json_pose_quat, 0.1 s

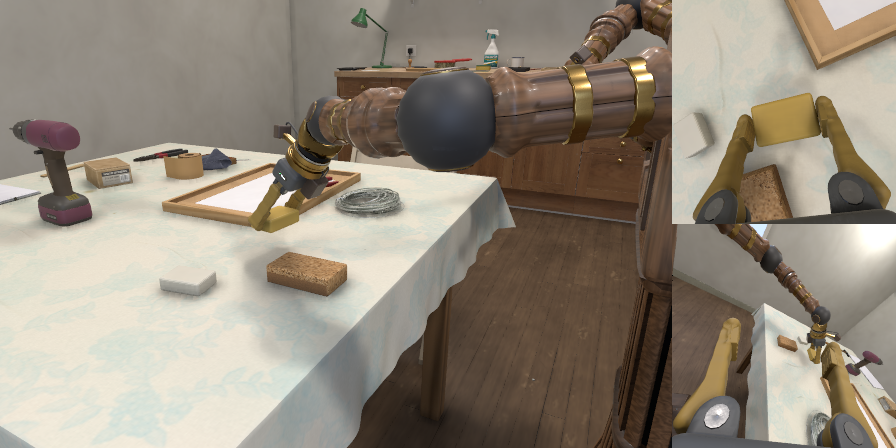R 329 -70 244, 22 97 -7, 93 -19 33, 100. L 681 182 72, 59 -8 -80, -13 -99 0, 75. Camera 189 835 344, 47 -82 -34, -87 -49 -2
{"right": {"position": [0.329, -0.070, 0.244], "rotation": [0.330, -0.487, -0.545, -0.597], "gripper": 0.100}, "left": {"position": [0.681, 0.182, 0.072], "rotation": [0.021, 0.947, -0.063, 0.315], "gripper": 0.075}}

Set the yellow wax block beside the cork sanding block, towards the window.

{"right": {"position": [0.329, -0.070, 0.245]}, "left": {"position": [0.668, 0.207, 0.077], "rotation": [0.019, 0.947, -0.056, 0.315], "gripper": 0.063}}
